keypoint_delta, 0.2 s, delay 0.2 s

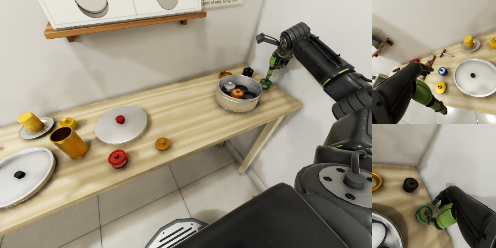R 391 373 641, 2 100 4, 46 -4 89, 20, tips 15 22 124, 15 71 125, 6 43 74, -10 40 66, -22 39 59. L -541 254 63, -2 100 2, 80 3 -60, 96, tips 15 12 123, 21 -106 124, 4 -106 125, -13 -107 122, -28 -104 102. Base. Camera 450, 0 75 66, 100 0 0

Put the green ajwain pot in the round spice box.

R502522499t500500500i500500500m500500500r500500500l500500499 L500500500501500500501500500 B500500500
